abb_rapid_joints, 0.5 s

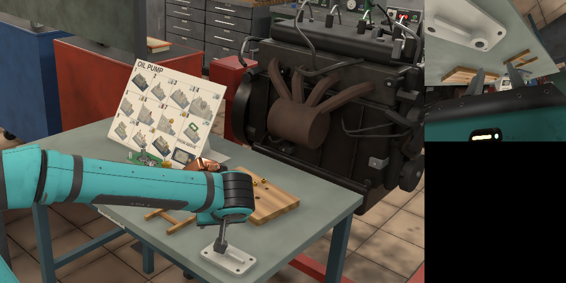R joints 21 -25 132 44 70 -93, 446 5 913, 36 56 -75, -84 55 0, 48. Camera -257 -671 1583, 64 64 -42, 71 -70 4
MoveAbsJ [21.5,-25.1,132.2,44.0,69.7,-92.8], vmax, fine, tool0;
g_MoveTo 47.9;

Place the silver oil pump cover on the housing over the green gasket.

MoveAbsJ [28.3,-25.0,134.0,43.2,69.5,-96.1], vmax, fine, tool0;
